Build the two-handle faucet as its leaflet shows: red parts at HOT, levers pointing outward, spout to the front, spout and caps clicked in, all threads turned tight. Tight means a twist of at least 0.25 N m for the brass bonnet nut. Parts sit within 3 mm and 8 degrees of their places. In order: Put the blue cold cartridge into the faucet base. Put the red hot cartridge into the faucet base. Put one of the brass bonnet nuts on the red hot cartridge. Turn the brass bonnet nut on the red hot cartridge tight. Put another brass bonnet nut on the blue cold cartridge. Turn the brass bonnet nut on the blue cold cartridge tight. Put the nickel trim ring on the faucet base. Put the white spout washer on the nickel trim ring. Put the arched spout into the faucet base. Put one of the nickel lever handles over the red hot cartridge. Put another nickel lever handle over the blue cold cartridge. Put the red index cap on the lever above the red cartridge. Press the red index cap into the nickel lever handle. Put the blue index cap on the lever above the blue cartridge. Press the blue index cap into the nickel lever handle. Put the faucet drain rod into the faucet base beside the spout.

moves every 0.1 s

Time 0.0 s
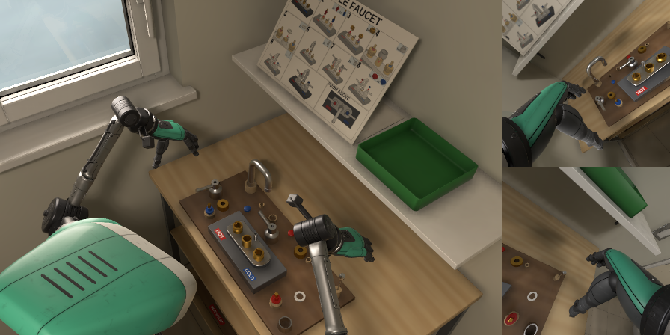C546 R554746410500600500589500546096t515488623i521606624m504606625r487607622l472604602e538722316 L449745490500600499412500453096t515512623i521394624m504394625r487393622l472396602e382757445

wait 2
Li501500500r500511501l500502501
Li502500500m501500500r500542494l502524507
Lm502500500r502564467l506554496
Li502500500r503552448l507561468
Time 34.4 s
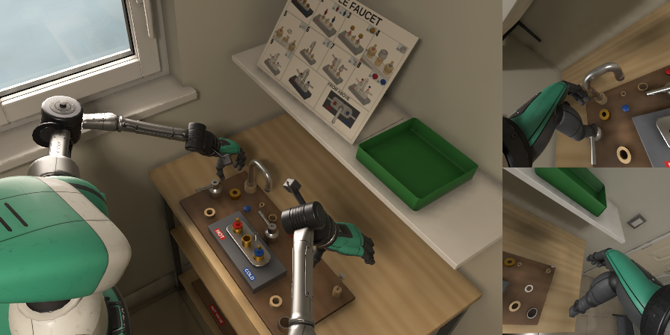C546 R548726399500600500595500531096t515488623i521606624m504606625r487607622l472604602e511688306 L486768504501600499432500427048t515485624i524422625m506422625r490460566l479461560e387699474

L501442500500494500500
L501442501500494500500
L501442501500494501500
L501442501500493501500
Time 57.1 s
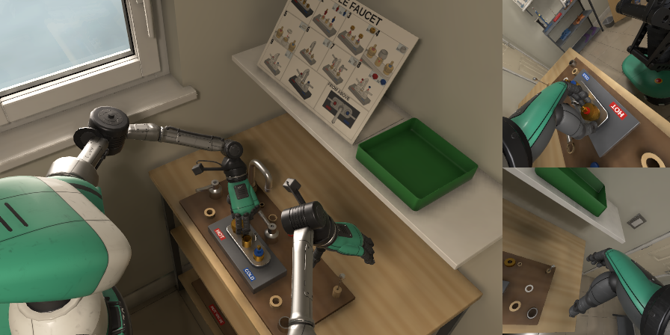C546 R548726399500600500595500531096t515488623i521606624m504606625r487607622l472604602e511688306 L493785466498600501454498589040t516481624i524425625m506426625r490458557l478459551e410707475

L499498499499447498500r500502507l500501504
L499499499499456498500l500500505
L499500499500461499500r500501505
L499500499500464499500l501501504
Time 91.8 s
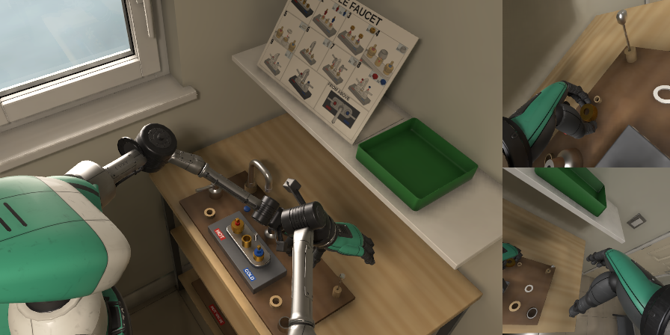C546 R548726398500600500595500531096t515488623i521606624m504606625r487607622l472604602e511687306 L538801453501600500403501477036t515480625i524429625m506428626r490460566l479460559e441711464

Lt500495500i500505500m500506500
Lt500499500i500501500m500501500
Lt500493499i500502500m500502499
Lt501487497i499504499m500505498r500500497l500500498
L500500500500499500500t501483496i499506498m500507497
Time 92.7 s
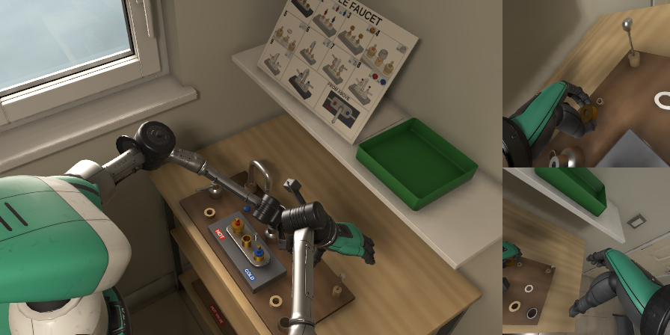C546 R548726399500600500595500531096t515488623i521606624m504606625r487607622l472604602e511687306 L538796453501600500405501470031t516477624i523432625m506431625r490460561l479460556e440710466

L491471497500472500500t500485497r500500497l500499498
L487470495500466500500e501491501
L483473494500461500500m500508498r500499497l500500498e506492498
L481476493500459500500e511494495
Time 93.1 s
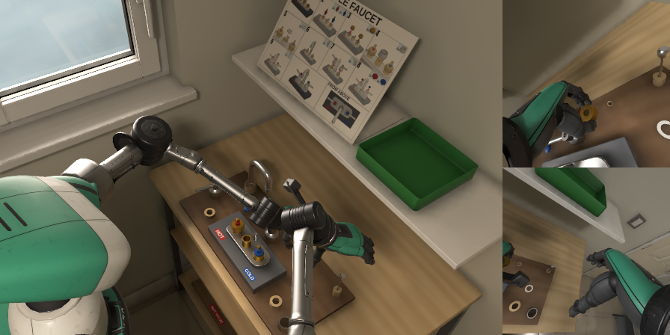C546 R548726398500600500595500531096t515488623i521606624m504606625r487607622l472604602e511687306 L533785452502600500428502431031t515477625i523432625m506431625r490460558l479459553e440707466

L479480492500458501500l500499498e514498492
L478482491500458501500e516499490
L476485490499458501500t501484496m500508497r499499499e516501489
L475486490499459501500e516503489
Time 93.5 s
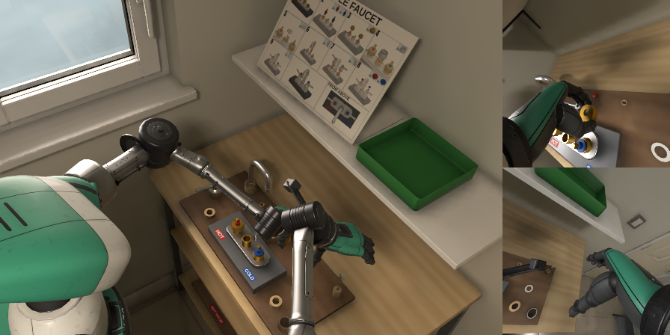C546 R548726399500600500595500531096t515488623i521606624m504606625r487607622l472604602e511687306 L525778449503600501472501404031t515477625i523432625m506431626r491459557l478458552e445706463

L473488489500460501500e512504491
L472490489500462501500r500498499e509505493
L473493489500468501500
L476497491499475502500e502502498
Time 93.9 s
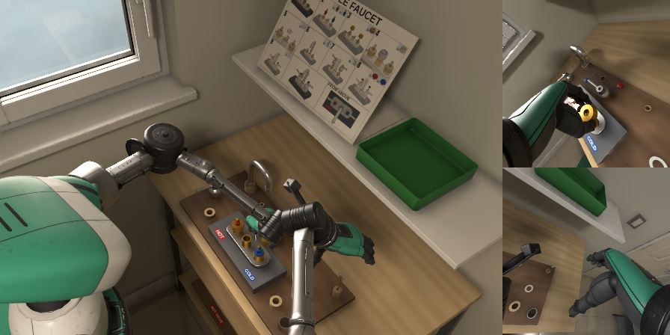C546 R548726398500600500595500531096t515488623i521606624m504606625r487607622l472604602e511688306 L513773444503600502531501405030t515477624i524432625m506431626r490457556l478458551e448708461

L482504493499483501500e503498498
L489510496499489501500e503499498
L495513497
L498512499500498501500
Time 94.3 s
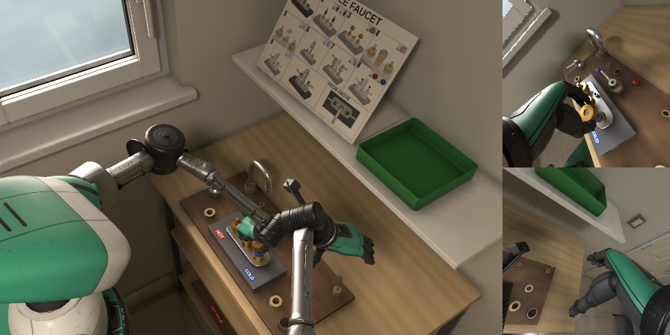C546 R548726398500600500595500531096t515488623i521606624m504606625r487607622l472604602e511688306 L507776442502600501547500412030t515477624i524432625m506431626r490457555l478458551e449708460

hold
L500502500
hold
hold
hold
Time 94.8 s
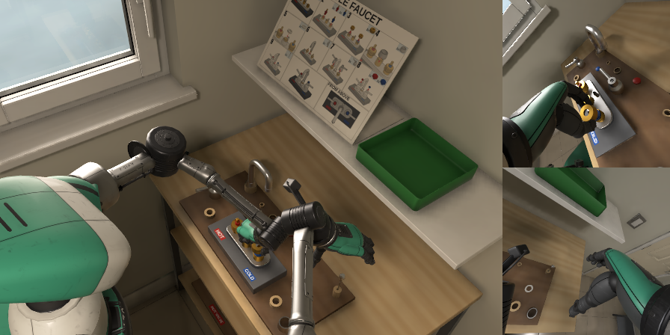C546 R548726398500600500595500531096t515488623i521606624m504606625r487607622l472604602e511687306 L507778442501600501548501412030t515477624i524432625m506431626r490457555l478458551e449709460

L500500500499500501500
L501503501498500502500
L502505501499500503500
L501505501
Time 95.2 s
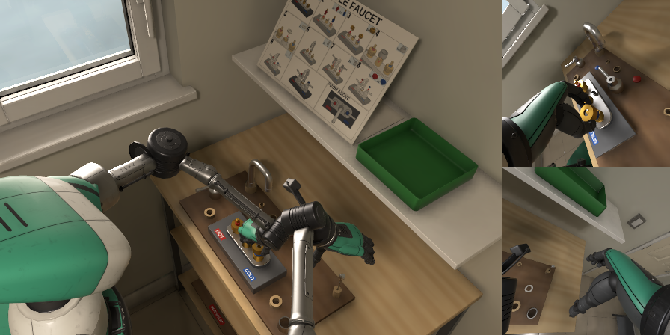C546 R548726399500600500595500531096t515488623i521606624m504606625r487607622l472604602e511687306 L508779442498600500548501412030t515477624i524432625m506431626r490457555l478458551e450710459

L500505500
L500505500
L500505500
L499505500
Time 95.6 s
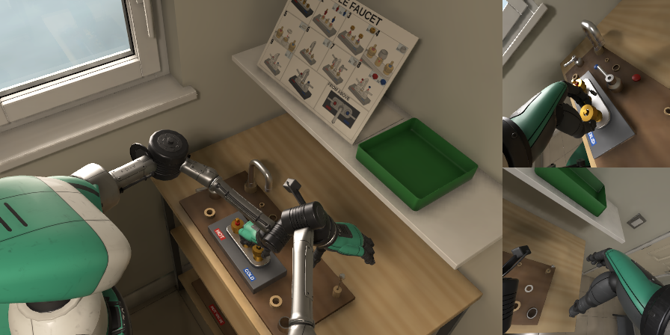C546 R548726398500600500595500531096t515488623i521606624m504606625r487607622l472604602e511687306 L508782442498600500548501412030t515477624i524432625m506431626r490457555l478458551e450711458

L499505500
L500505500
L500504499t502484496
L500504499
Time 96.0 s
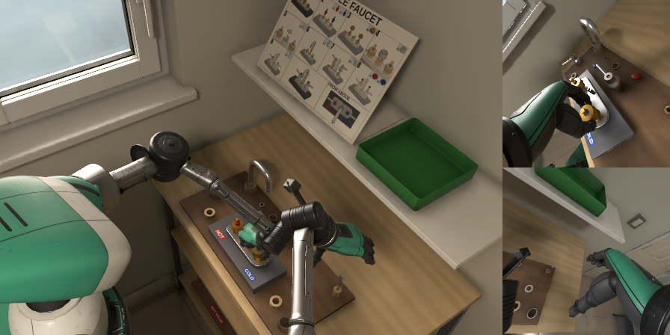C546 R548726398500600500595500531096t515488623i521606624m504606625r487607622l472604602e511687306 L508784442498600500548501412030t516477624i524432625m506431626r490457555l478458551e450712458

L500503500
L500503500
hold
L500499500
hold
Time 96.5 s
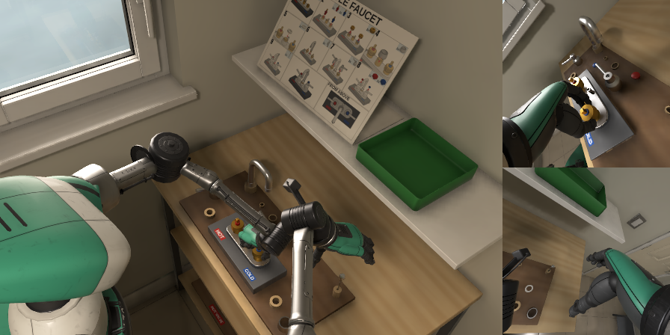C546 R548726398500600500595500531096t515488623i521606624m504606625r487607622l472604602e511687306 L508785442498600500548501412030t516477624i524432625m506431625r490457555l478458551e450712458

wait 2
Lt500485497m500509497
hold
L500500499500501500500
L500500499500516500500t500483496i499509498m500510497
L500500499499538500500
L500500499500552500500t500483496e475485521
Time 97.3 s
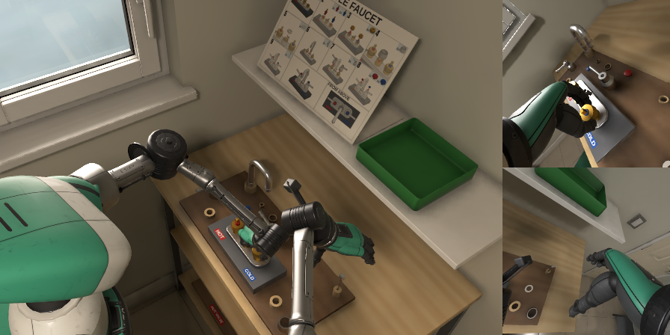C546 R548726398500600501595500531096t515488623i521606624m504606625r487607622l472604602e511687306 L508785442498600500525501403030t516477624i524432625m506431626r490457555l478458551e447711461

L500500499500556499500
L500500499500557500500
L499500499500557500500e459487522
L499500499500557500500
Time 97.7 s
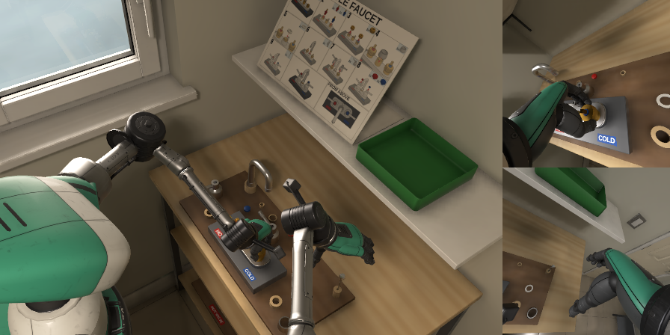C546 R548726398500600501595500531096t515488623i521606624m504606625r487607622l472604602e511688306 L508785442499600502447501415030t516477624i524432625m506431626r490457555l478458551e433705470

L499500499499556500500
L499500499499555499500e458489512
L499500498499553499500
L499500499499547500500
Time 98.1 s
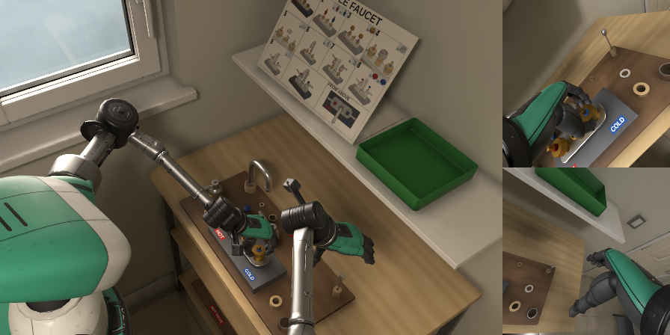C546 R548726399500600501595500531096t515488623i521606624m504606625r487607622l472604602e511687306 L508785442500600502402501478030t515477624i524432625m506431626r490457555l478458551e417700475

L499500499499537500500e490489502
L499500499499530499500
L500500499500527499500
L500500500500526500500
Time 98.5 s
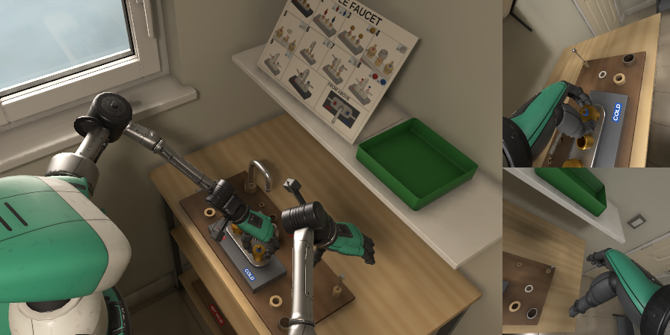C546 R548726399500600500595500531096t515488623i521606624m504606625r487607622l472604602e511687306 L508785442501600502403501525030t515477624i524433625m506431626r490457555l478458551e415696475

L500500501500526500500t502482495i499507498m500510496e506499499
L501500501500525500500e501510500
L500500500500525500500
L500500500500527500500e503519499
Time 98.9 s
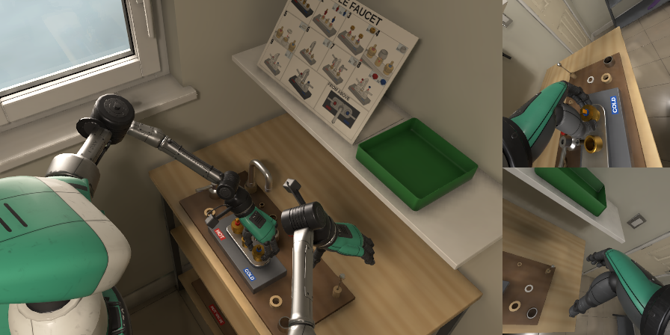C546 R548726398500600501595500531096t515488623i521606624m504606625r487607622l472604602e511688306 L508785442501600501418501558030t516477624i524433625m506432625r490457555l478458551e417698475

L500501500500536500500
L500501500500547500500
L500500500500554500500
L500500500500556500500
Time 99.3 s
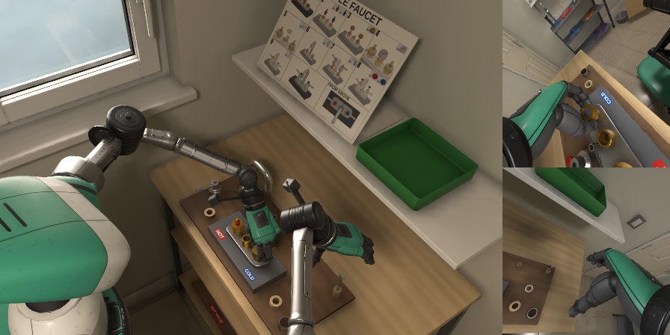C546 R548726398500600500595500531096t515488623i521606624m504606625r487607622l472604602e511688306 L508785442502600500467501594030t517477624i524433625m506432625r490457555l478458551e425705473

L500500500500557500500
L500500500501557501500e550505475
L500500500501557501500
L501500500501556501500t498482496m500509497
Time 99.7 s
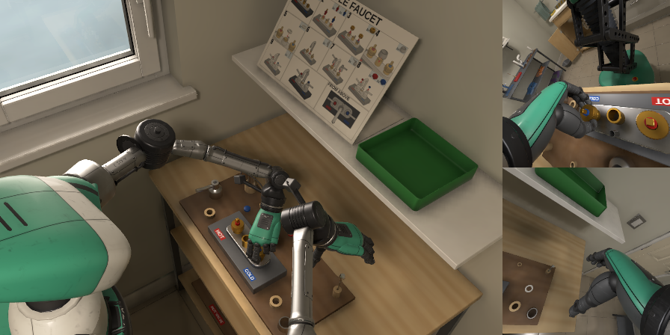C546 R548726399500600500595500531096t515488623i521606624m504606625r487607622l472604602e511687306 L507785442502600498535501594030t517477624i524433625m506432625r490457555l478458551e444708464

L501500499501539501500
L500499499501518501500
Le505496497
hold
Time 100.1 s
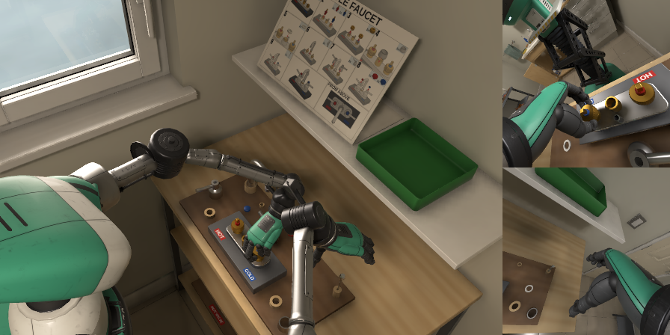C546 R548726399500600500595500531096t515488623i521606624m504606625r487607622l472604602e511688306 L507785442501600497573501569030t517478624i524433625m506432625r490457555l478458551e451709458

hold
hold
L502499499502499501500t498489498i499504499m500505499
L503499500503498502500t500498500i500501500m500501500
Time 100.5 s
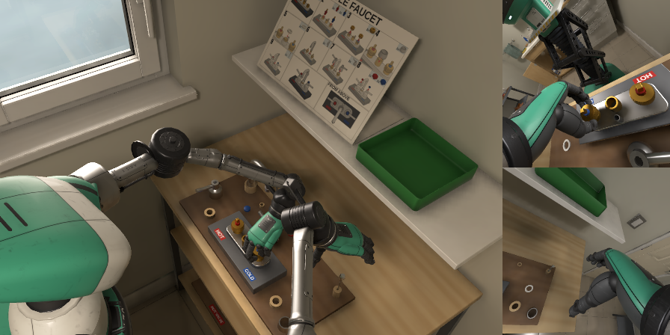C546 R548726399500600500595500531096t515488623i521606624m504606625r487607622l472604602e511688306 L508785442500600498572501569031t517478624i524432625m506432625r490457555l478458551e451708458

L503498500503495502500t500501500i500499500m500499500
L502499500502489501500t500502500i500499500m500499499
L502500500501471500500t500502500i499499500m500499500
L500500501501452500500t500503500i500499500m500498500e466498525
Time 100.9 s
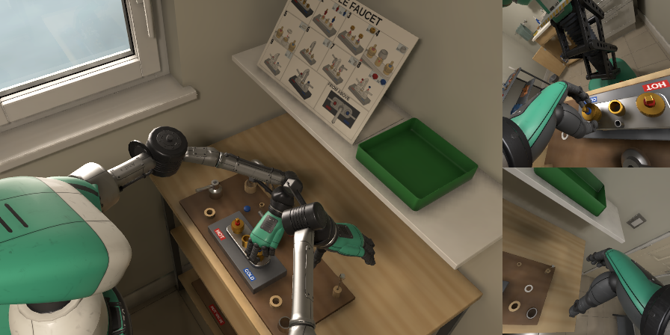C546 R549726398500600501595500531096t515488623i521606624m504606625r487607622l472604602e511688306 L508785441499600500550501587035t518480625i524429626m506430625r490457555l478458551e449709460

L499500503500441500500t499504500i500496500m500495500r500502502l500501502
L498499503500438500500t498502500i500495500r500501503e448492529
L498500502500438500500i499497500r500502507l501502505
L498499500500439499500r500500505l500501504
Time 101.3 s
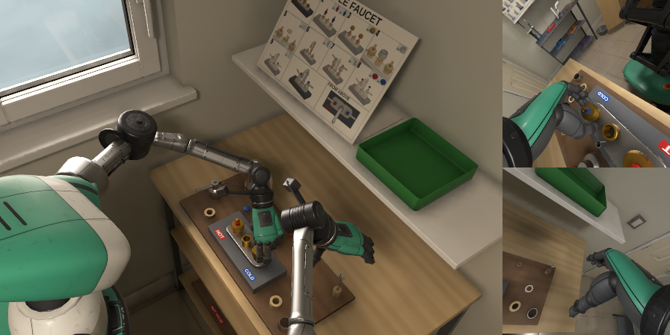C546 R548726399500600500595500531096t515488623i521606624m504606625r487607622l472604602e511687306 L508785443498600500466500594042t516482625i524425626m506425625r490459560l478460555e430706471

L498499499500448499500t499499500r500501503l500500503
L499498500500457499500r500500502l500500502e472486508
L499499500500462499500r500500502
L499499500500465499500r500500502
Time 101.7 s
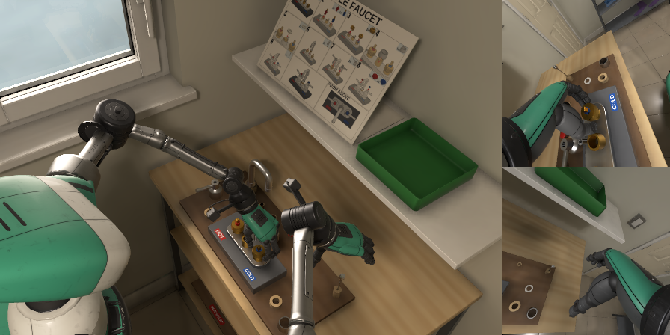C546 R548726398500600501595500531096t515488623i521606624m504606625r487607622l472604602e511687306 L508785443499600499418500557042t515482625i523425626m506425625r490459563l478460558e417701475

L499499498499469499500r500500502l500500501e492487502
L499499498499471500500
L499499498500472500500r500500502
L499500499500470500500r500501501l501500501
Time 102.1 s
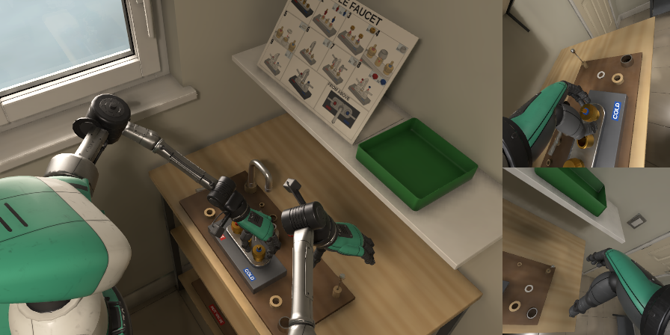C546 R548726398500600500595500531096t515488623i521606624m504606625r487607622l472604602e511688306 L507785442500600499402500519041t515482625i523425626m506425625r490459566l478460558e414698475

L500500500500466500500
L500500500500463500500l501501501
L501499500501459500500e517505497
L501499500501450500500
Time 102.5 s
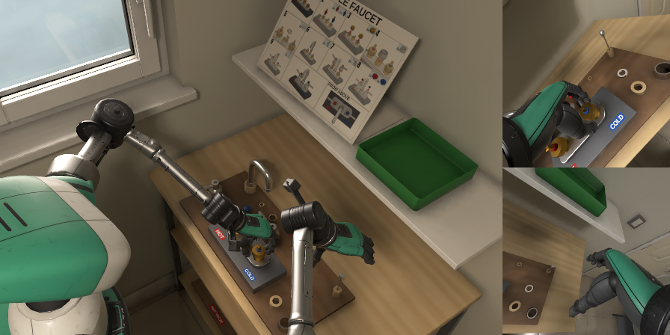C546 R548726399500600500595500531096t515488623i521606624m504606625r487607622l472604602e511687306 L507785442501600499407500464042t515482625i523425626m506425625r490460566l479461560e416701475

L502499500501443500500
L501501499500439501500e550511484
L501500499500438501500
L500500499501438501500
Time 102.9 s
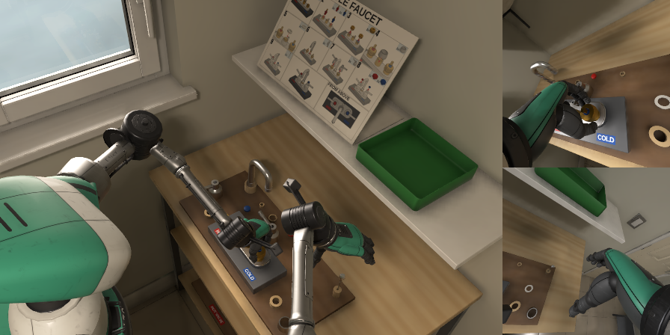C546 R548726398500600500595500531096t515488623i521606624m504606625r487607622l472604602e511687306 L508785442503600499466500406042t515482625i523425626m506425625r490460566l479461560e433705470

L500500499501438502500e544515474
L500500499500439502500
L500499498500446502500
L499501498500468502500
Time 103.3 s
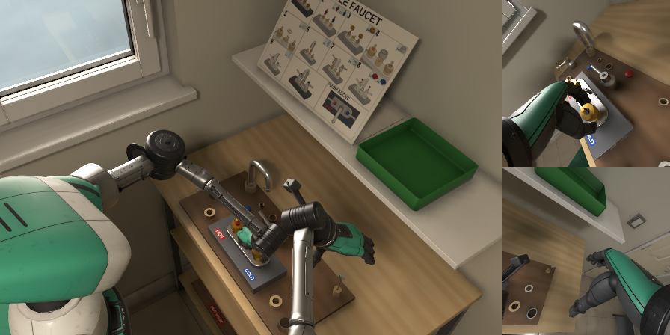C546 R548726398500600500595500531096t515488623i521606624m504606625r487607622l472604602e511687306 L508785442501600500544500410042t515482625i523425626m506425625r490460566l479461560e448712460

L500500499500488501500
hold
hold
Lt500495500i500504500m500504500
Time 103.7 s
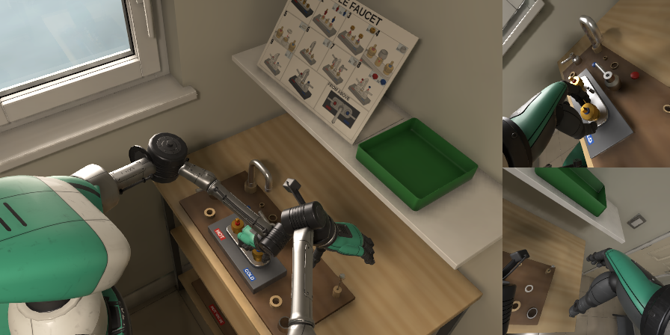C546 R548726399500600500595500531096t515488623i521606624m504606625r487607622l472604602e511687306 L508785442501600500548500412041t515481625i523425626m506425625r490460566l479461560e449713458

Lt500494500i500505500m500505500
Li500505500m500505500
Lt500495500i500501500m500499500
Lt500499500i500502500m500501500
Lt500492498i500505499m500504499r500500499l500500499
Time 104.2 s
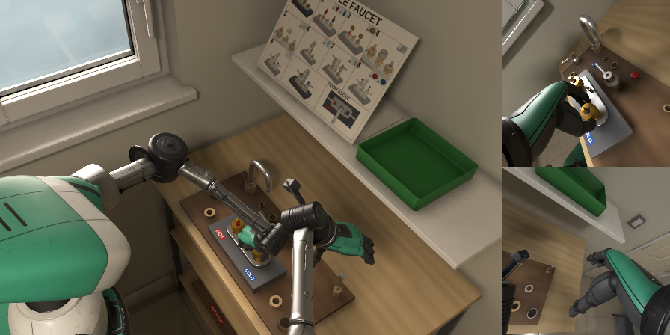C546 R548726398500600500595500531096t515488623i521606624m504606625r487607622l472604602e511687306 L508785442501600500547500412033t516476625i524428626m506428626r490460566l479461559e449713459

Lt500488497i499508498m500508498r500500497l500500497
Ll501500497
L499500500500507500500t500489497i499508498r500500497
L499500500500527500500r500500497l501499497e490489511
L499499500500546500500
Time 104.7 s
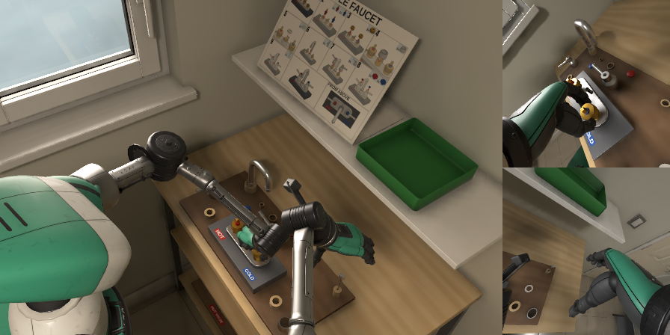C546 R548726398500600500595500531096t515488623i521606624m504606625r487607622l472604602e511687306 L508785442501600500533500406031t515475624i524429625m506429625r490460562l479461556e447712460

L499499500500555500500t501488497m500507498r500500497
L499499500500557500500t501486497i499508499r500500497l500500498e464485523
L499499500500557500500t501484496i499509498m500508497l500500498
L499499500500557500500t501483495m500509497r500499498l500500498
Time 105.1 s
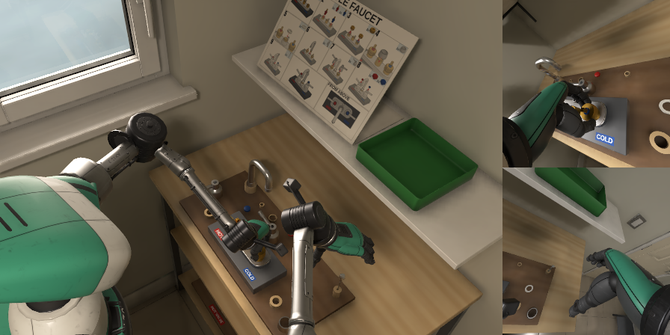C546 R548726399500600501595500531096t515488623i521606624m504606625r487607622l472604602e511687306 L508785442500600500455500411031t515475624i524429625m506429625r491460559l479460553e434705469

L499500500499556499500t501483496l500499498e454487517
L499499500499556499500i499509498r499499499
L499499500499554499500r499499499
L499500499499551500500e476490505
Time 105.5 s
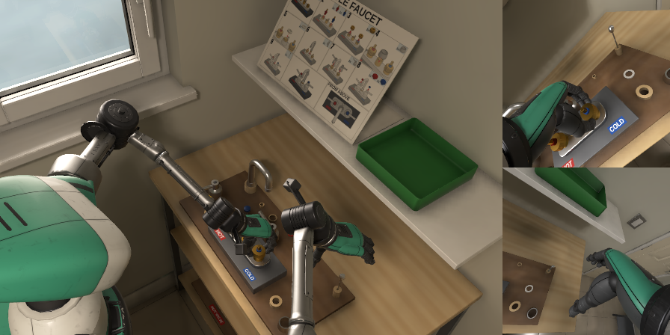C546 R548726399500600500595500531096t515488623i521606624m504606625r487607622l472604602e511687306 L508785443500600500405500469030t515475624i524429625m507429625r490459557l479459551e417701475

L499499499499542500500
L500499500499532499500t502484496i499510498r500499499l500499500
L500500500499527499500
L500499501499526500500
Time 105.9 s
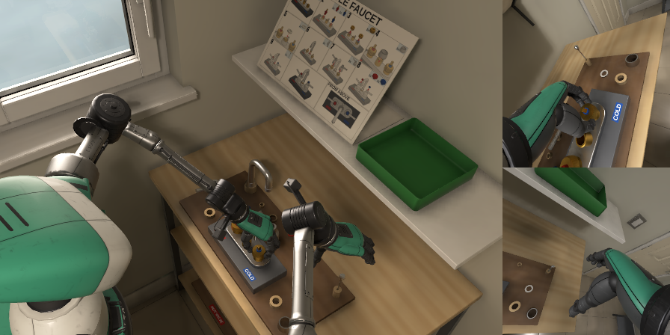C546 R548726399500600500595500531096t515488623i521606624m504606625r487607622l472604602e511688306 L508785442500600500401500516030t514475624i524430625m506429625r490458557l478459551e414698475

L501500501500527500500e506501499
L501500500500528500500e505511499
L500500500500528500500e503517499
L500500500500529500500e506519498
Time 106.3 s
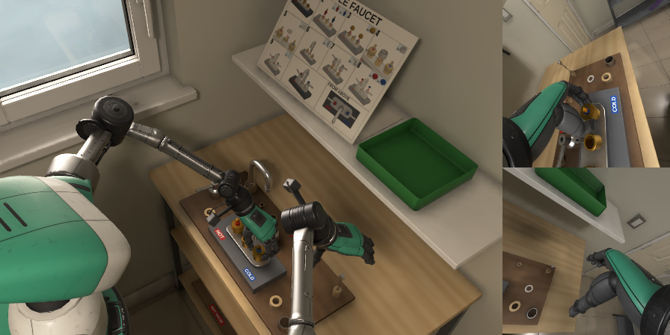C546 R548726398500600501595500531096t515488623i521606624m504606625r487607622l472604602e511687306 L508785442499600500417499556030t515475624i524430625m507430625r490458556l478458551e416700475

L501500500500538500500e516523495
L501500500499549500500
L501500499499555500500
L501500499500557500500
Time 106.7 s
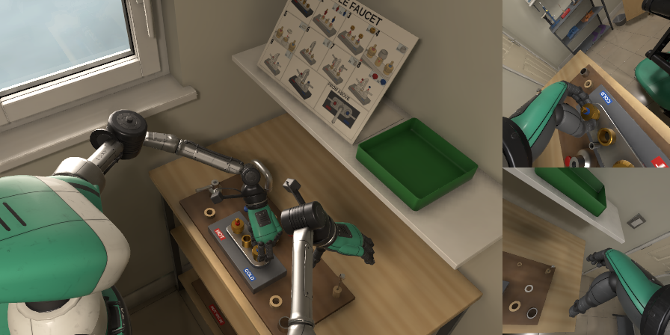C546 R548726399500600500595500531096t515488623i521606624m504606625r487607622l472604602e511687306 L508785442499600499467500595030t516475624i524430625m507430625r490458556l478458551e426708472

L501500499500557500500e551507478
L501500499500557500500
L501499499501558500500
L500499499501556500500e543497471
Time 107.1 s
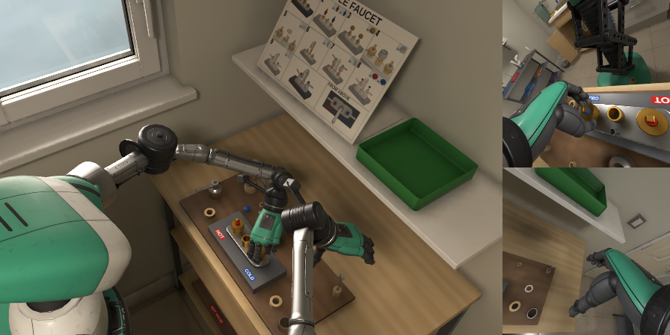C546 R548726399500600500595500531096t515488623i521606624m504606625r487607622l472604602e511688306 L508785442500600499546501589030t516476624i524430625m507430625r490458556l478458551e445711462

L500499499501539501500
L500499500501518501500t501482495m499507498r500499499
L500499500
hold
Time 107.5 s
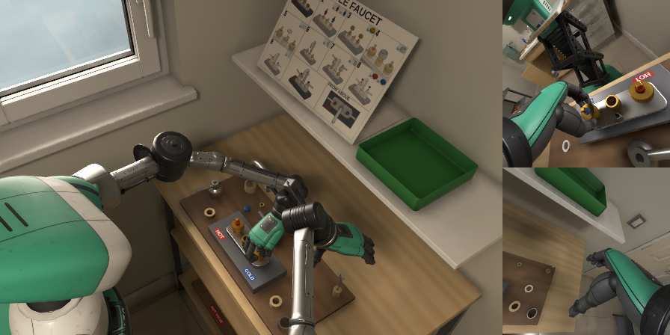C546 R548726399500600500595500531096t515488623i521606624m504606625r487607622l472604602e511687306 L508785442499600499574502567030t517476624i524430625m506431625r490457556l478458551e452710457

Lt500485496i499507498m500505498
L500499500502499500500t500494499i499503500m500502500
L500499500502497500500t500501500i500499500m500499500
L500499500501495500500t500501500i500499500
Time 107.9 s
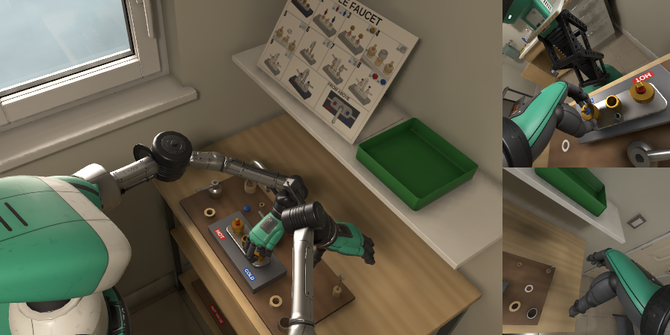C546 R548726399500600500595500531096t515488623i521606624m504606625r487607622l472604602e511687306 L508785442499600500573501569032t517477625i524429626m506430625r490457556l478458551e452710457

L500500500501492500500t500501500i500498500m500498500
L500500501501475500500t500502500i500498500m500497500
L499501501501454500500t500504500i500496500m500495500e469497524
L499500502500442499500m500497500
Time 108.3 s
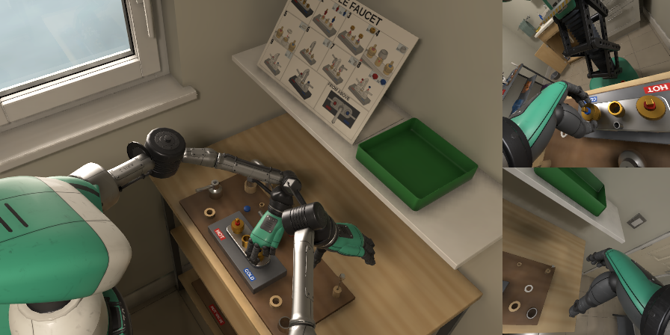C546 R549726398499600501595500531096t515488623i521606624m504606625r487607622l472604602e511688306 L508785442498600500545500589038t517480625i524427626m506427625r490457556l478458551e446710462

L499499502500439499500r500501501l500500501
L498499502500438499500t499501500r500502504l501502503e447492526
L498499501500438499500m500499500r500501503l501503504
L499499500499445499500r500501506l500501504
